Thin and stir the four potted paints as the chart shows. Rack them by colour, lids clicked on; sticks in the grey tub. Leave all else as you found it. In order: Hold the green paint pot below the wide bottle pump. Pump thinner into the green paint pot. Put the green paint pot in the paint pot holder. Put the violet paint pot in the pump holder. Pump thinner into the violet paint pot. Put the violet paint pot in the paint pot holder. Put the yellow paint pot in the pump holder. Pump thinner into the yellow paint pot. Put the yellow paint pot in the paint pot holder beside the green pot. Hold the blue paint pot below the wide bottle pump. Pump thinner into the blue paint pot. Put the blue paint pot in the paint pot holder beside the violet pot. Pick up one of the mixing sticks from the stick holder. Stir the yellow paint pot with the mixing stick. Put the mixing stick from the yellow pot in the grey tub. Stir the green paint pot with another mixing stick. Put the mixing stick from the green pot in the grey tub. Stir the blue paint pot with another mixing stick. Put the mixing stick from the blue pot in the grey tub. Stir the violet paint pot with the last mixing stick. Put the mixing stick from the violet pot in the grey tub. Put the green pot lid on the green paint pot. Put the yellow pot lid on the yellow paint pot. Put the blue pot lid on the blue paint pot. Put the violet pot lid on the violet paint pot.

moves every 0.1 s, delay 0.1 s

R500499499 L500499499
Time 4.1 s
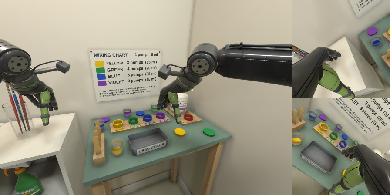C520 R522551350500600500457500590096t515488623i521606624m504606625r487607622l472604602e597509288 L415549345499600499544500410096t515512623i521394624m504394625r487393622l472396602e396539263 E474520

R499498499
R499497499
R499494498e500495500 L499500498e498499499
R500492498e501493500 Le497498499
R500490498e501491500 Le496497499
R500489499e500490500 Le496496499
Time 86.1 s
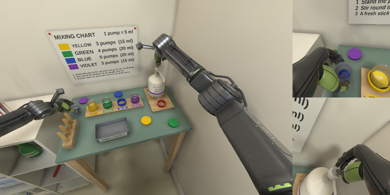C543 R517581413504597526513474596002t515538624i523556626m506555625r490541566l478539560e554558313 L393631368536586535570500428048t515486624i524422625m506425625r490460566l479461560e373566262 E500543

Lt500494500i500502500m500501499r500500499
L501497499t501489500i500504500m500503499r500500497l500500498
L501494499t501488499i499506500m500505499l501500497
L501489499m500506499r500500497
L501485499t500489498i499507499m500509498r500500497l501499497
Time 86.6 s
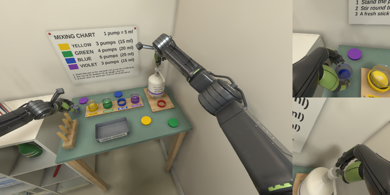C543 R517581413504597526513474596002t515538624i523556626m506555625r490541566l478539560e554558313 L393631368536586535570500428044t515483624i524423625m506425625r490460564l479461558e373566262 E500543

L502481499r500500497
L505470499i500506499m500508498r500500497l500500498
L510459499m500507498r500500497l500500498
L520454500499500501500
L532455502r500499498l500499498
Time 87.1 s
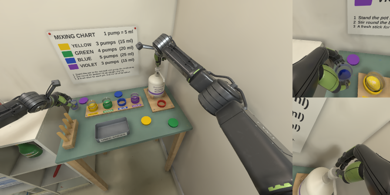C543 R517581413504597526513474596002t515538624i523556626m506555625r490541566l478539560e554558313 L395618368536586535570500428043t515484624i524425625m506426625r490460559l479460554e372562260 E500543

L544465504e507495519
L552478504e511498526
L556491504499500501500i499504500r500499499l500499499e515502531
L556500505
L557504505
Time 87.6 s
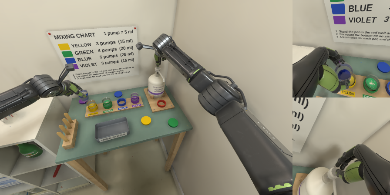C543 R517581413504597525513474596002t515538624i523556626m506555625r490541566l478539560e554558313 L417603370534587534570500429043t515484624i524425625m506426625r490459557l478459552e376560270 E500543

L557507504i500505499r499499499
L557507504
L557506505499500500500e532507535
L557506505e535505534
L556506505e539508532
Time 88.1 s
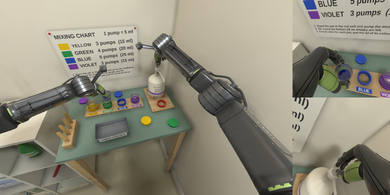C543 R517581413504597526513474596002t515538624i523556626m506555625r490541566l478539560e554558313 L448606373534588534570500429043t515484624i524425625m506426625r490458556l478458551e390566288 E500543

L557507504500501501500e541509529
L556507504e544508527
L556506504500500501500e547506525
L556507504e549506522
L556508504e550506518
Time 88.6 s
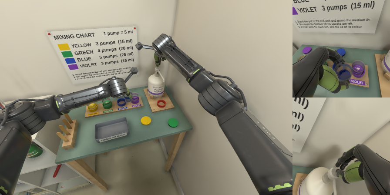C543 R517581413504597526513474596002t515538624i523556626m506555625r490541566l478539560e554558313 L477611376533588533570500428043t515484624i524425625m506426625r490458556l478458551e411570303 E500543

L555510504e552507514
L550511504500500500500e550506510
L544513503e546507506
L529512502500500500500e533505503
L515510500
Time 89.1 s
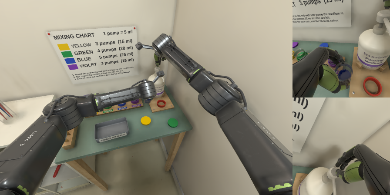C543 R517581413504597526513474596002t515538624i523556626m506555625r490541566l478539560e553558313 L505617379533589533570500429043t515484624i524425625m506426625r490458556l478458551e437573310 E500543

L505505499500500500500
hold
L499499499
hold
hold
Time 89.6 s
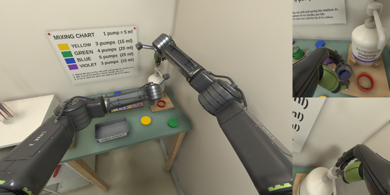C543 R517581413504597526513474596002t515538624i523556626m506555625r490541566l478539560e554558313 L509620379533589532570500429043t515484624i524425625m506426625r490458556l478458551e442574310 E500543

hold
L499499499
L498499499
hold
hold
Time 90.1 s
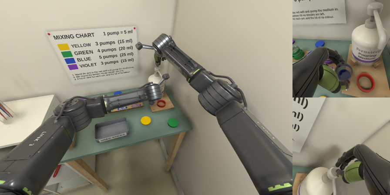C543 R517581413504597526513474596002t515538624i523556626m506555625r490541566l478539560e553558313 L509620379533589532570500429043t515484624i524425625m506426625r490458556l478458551e441574310 E500543

hold
L505499500
L513500502
L524501506
L532501509
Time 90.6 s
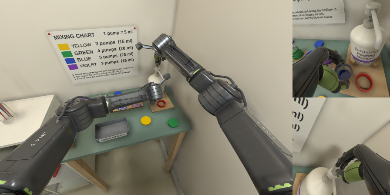C543 R517581413504597526513474596002t515538624i523556626m506555625r490541566l478539560e554558313 L511620380533589532570500429043t515484624i524425625m506426625r490458556l478458551e444574310 E500543

L532501509
L525502507
L513505503
L503510500t501488499r500499499
L499512499
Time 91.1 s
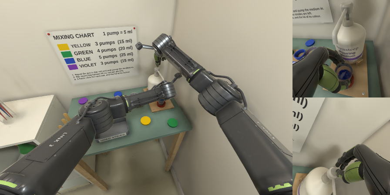C543 R517581413504597526514474596002t515538624i523556626m506555625r490541566l478539560e553558313 L524623384533589532570500428043t515484624i524425625m506426625r490458556l478458551e461574308 E500543

L498511499
L499508498
L499504499
L499502499t500487498m499505499
hold
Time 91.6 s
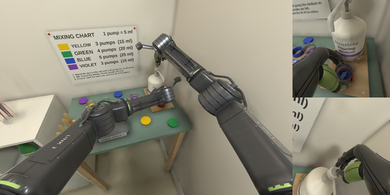C543 R517581413504597526513474596002t515538624i523556626m506555625r490541566l478539560e553558313 L525628384533589532570500428043t516484624i524425625m506427625r490457556l478458551e462577308 E500543

hold
hold
R500509499
R500519499
R500524498
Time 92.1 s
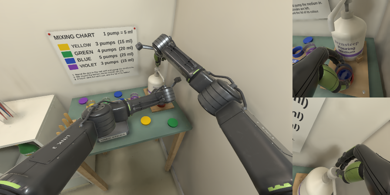C543 R517583413504597526513474596002t515538624i523556626m506555625r490541566l478539560e553558313 L525628384533589533570500428043t516484624i524425625m505427625r490457556l478458551e462577308 E500543

R500523498
R501518500t500498501
R501510501
R501499501t500494503
R501489501t500493503
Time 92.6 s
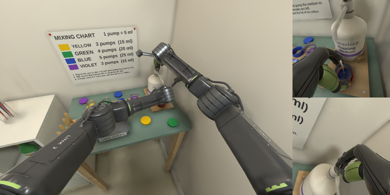C543 R516589414503596526513473595000t515543622i523556626m506555625r490541566l478539560e554562314 L525628385533589533570501428043t516484624i524425625m505427625r490457556l478458551e462577309 E500543

R501484500t500493503
R500485499t500493502
R500498498t500494501
R500512498t500499500 Lt498487498m501505499
R500521498t500502499
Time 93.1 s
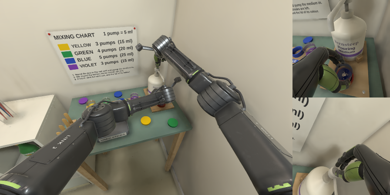C543 R517583413504597526513474596005t515535626i523556626m506555625r490541566l478539560e553559313 L525628384533589532570500428043t516484624i524425625m505427625r490457556l478458551e462577308 E500543

R500523499t500502499
R501518500t500501499e500505500
R501511501
R502499501t500495502
R501489501
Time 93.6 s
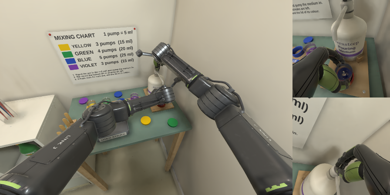C543 R516589413503596526513473596000t515543622i523556626m506555625r490541566l478539560e554562314 L525628385533589533570500429043t515484624i524425625m506426625r490457556l478458551e463577309 E500543

R501483500t500494503
R501484499t499494502
R500498499t499494502
R500512499t500499500
R500522498t500502499
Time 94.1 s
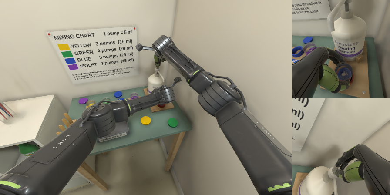C543 R517583413504597526513474596004t515536625i523556626m506555625r490541566l478539560e553559313 L525628384533589532570500428043t515484624i524425625m506427625r490457556l478458551e462577308 E500543

R500524498
R501518500
R501510501
R501499501t500495502
R501489501t500494502
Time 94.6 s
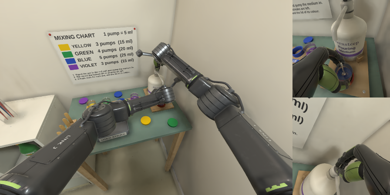C543 R516589413503596526513473596000t515543623i523556626m506555625r490541566l478539560e554562314 L525628385533589533570500429043t515484624i524425625m506426625r490457556l478458551e463577309 E500543

R501484500t501493502
R501484500t500493502
R500497499
R499513498t500499500 Lt500487498
R500522498t500502500
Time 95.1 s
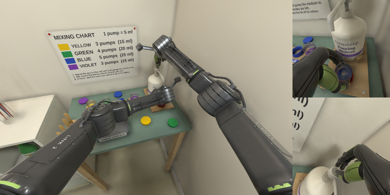C543 R517583413504597526513474596005t515536625i523556626m506555625r490541566l478539560e553559313 L525628384533589532570500428043t515484624i524425625m506427625r490457556l478458551e462577308 E500543

R500523499t500502500
R501518500
R501511501
R501500501
R501490501t500494502
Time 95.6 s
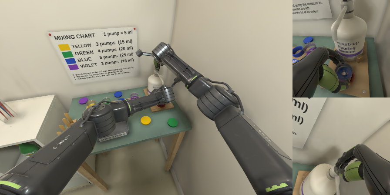C543 R516589413503596526513473596000t515542623i523556626m506555625r490541566l478539560e553563314 L525628385533589533570500428043t515484624i524425625m506426625r490457556l478458551e463577309 E500543

R501484501e499486501
R501484500t500494501
R500497499t500494501
R500512498t500499500
R500521498t500502500
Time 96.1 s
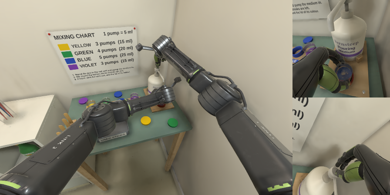C543 R517583413504597526513474596004t515536625i523556626m506555625r490541566l478539560e553558313 L525628384533589532570500428043t515484624i524425625m506427625r490457556l478458551e462577308 E500543

R500523499
R501518500
R501509500
R501491501t500495501
R501475501t500494501
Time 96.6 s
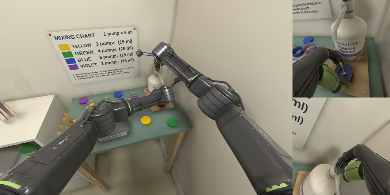C543 R516589413503596526513473596000t515543623i523556626m506555625r490541566l478539560e554562314 L525628385533589533570500428043t515484624i524425625m506426625r490457556l478458551e463577309 E500543

R501479500t500493501
Rt500495501
R500496498t500500501 Lt501487499i499503500
Rt500502500
hold
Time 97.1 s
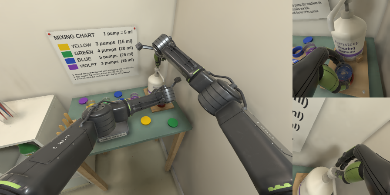C543 R517582413504597525513474596005t515536625i523556626m506555625r490541566l478539560e553558313 L525628384533589532570500428043t515484624i524425625m506427625r490457556l478458551e462577308 E500543

hold
hold
R499495499t500496500i500504500m500505500 L499497500
R499491499t500492500i500507500m500508500 L499492500e500493502
R499486499t500493500 L499486500
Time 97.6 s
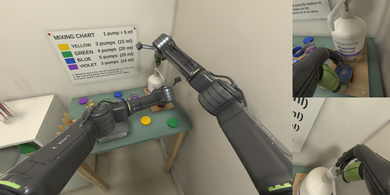C543 R517581413504597526514474596004t515537625i523556625m506556625r490541566l478539560e553557313 L525628384533589532570500428043t516484624i524425625m506426625r490457556l478458551e462577308 E500543

R499484498 L498481498
R499485497m500501500 L495483495500499500500
R499489497 L491486491
R500494498 L483488483500498500500t500488498i500505499m499506499e476495505
R500497498 L473488475500497500500e464496505
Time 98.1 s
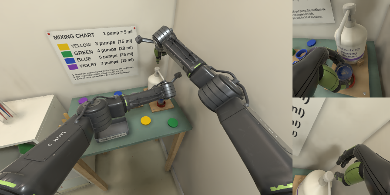C543 R517574413504597526513474596017t515530624i524563626m506563625r490541566l478539560e552553313 L523620383532589533571500429043t516483625i524424626m506426625r490457556l478458551e458573309 E500543

L465489469500496500500e457498503
L460490468500495500500e456500500
L454491474500495500500e455500497
L451491483499495500500e455499494
L448491496499495500500e458496493
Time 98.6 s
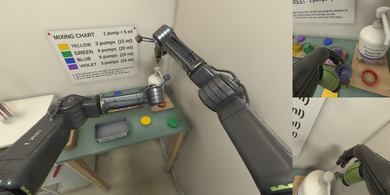C543 R517574413504597526513474596017t515530624i524563626m506563625r490541566l478539560e552553313 L504615369530588536576501435043t515483624i524424625m505426626r490457556l478458551e436572310 E500543

L449491508499495500500e462494492
L451492518500495500500e469494492
R500498498 L454493523500496500500e474494492
L455496526500496500500e479495493
L456501526500495500500e484497494
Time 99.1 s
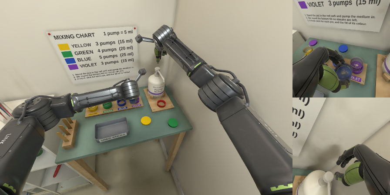C543 R517574413504597526514474596017t515530624i524563626m506563625r490541566l478539560e552553313 L478612375527589538581500442043t515483624i524424625m505426626r490457556l478458551e417569306 E500543

L462510523500495501500
L471517518500495501500
L484518510501496500500t499489498
L494514503
L500507499
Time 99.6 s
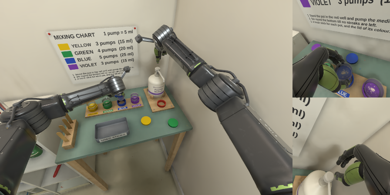C543 R517574413504597526513474596017t515530624i524563626m506563625r490541566l478539560e553553313 L460618386524589539586500449043t515483624i524424625m505426626r490457556l478458551e412571303 E500543

hold
hold
hold
hold
hold
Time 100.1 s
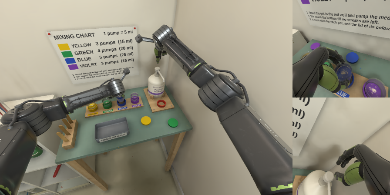C543 R517574413504597526514474596017t515530624i524563626m506563625r490541566l478539560e552553313 L460620386524589540586500449043t514483624i524424625m505426626r490457556l478458551e412572303 E500543

hold
R502498497 L502498499
hold
R502499498
hold
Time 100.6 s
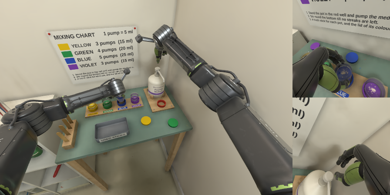C543 R517574413504597526514474596017t515530624i524563626m506563625r490541566l478539560e553553313 L460620386524589540586500449043t514483624i524424625m505426626r490457556l478458551e412572303 E500543

hold
Lt502488498
hold
hold
L500502499
